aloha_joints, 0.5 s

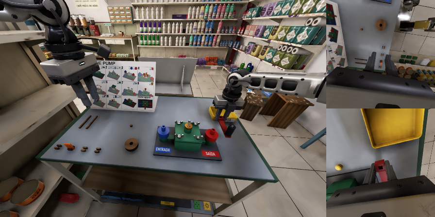R joints 101 48 -114 80 -80 76 37, 514 -315 75, 0 0 -100, -14 -99 0, 26. L joints 139 41 -125 101 -56 85 -55, 421 204 268, 1 0 -100, -97 22 -1, 26. Torso joints 366. Base. Head -3 38. Camera 126 -5 452, 79 -4 -62, -5 -100 0
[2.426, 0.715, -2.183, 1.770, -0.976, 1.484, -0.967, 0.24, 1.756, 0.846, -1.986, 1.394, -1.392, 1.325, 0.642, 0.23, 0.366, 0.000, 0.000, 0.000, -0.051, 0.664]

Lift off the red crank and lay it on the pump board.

[2.426, 0.715, -2.183, 1.770, -0.976, 1.484, -0.966, 0.24, 1.646, 0.821, -1.996, 1.322, -1.421, 1.226, 0.606, 0.00, 0.366, 0.000, 0.000, 0.000, -0.053, 0.662]
